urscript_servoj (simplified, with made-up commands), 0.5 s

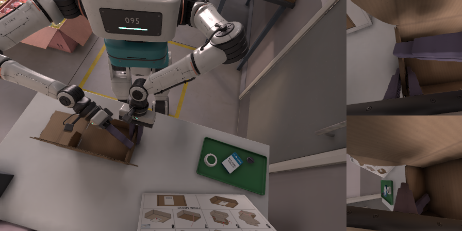R joints 81 49 -97 117 -133 26 128, 517 -16 890, 51 69 -52, -33 -40 -86, 0. L joints 114 9 -127 107 -105 48 89, 480 -1 821, 41 -12 -90, -29 -96 0, 18. Torso joints 289. Base. Camera 682 66 1548, -40 13 -91, 5 99 12
right: servoj([1.4104, 0.8571, -1.6924, 2.0356, -2.3144, 0.4492, 2.2339])
right: rq_move(255)
left: servoj([1.9887, 0.1506, -2.2172, 1.8704, -1.8301, 0.8399, 1.5509])
left: rq_move(220)
set_torso([0.289])
set_base([0.000, 0.000, 0.0000])

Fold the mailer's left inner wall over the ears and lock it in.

right: servoj([1.4014, 0.8260, -1.7395, 1.9907, -2.2771, 0.4706, 2.2106])
right: rq_move(246)
left: servoj([1.9866, 0.1543, -2.2151, 1.8634, -1.8157, 0.8376, 1.5371])
left: rq_move(224)
set_torso([0.287])
set_base([0.000, 0.000, -0.0001])
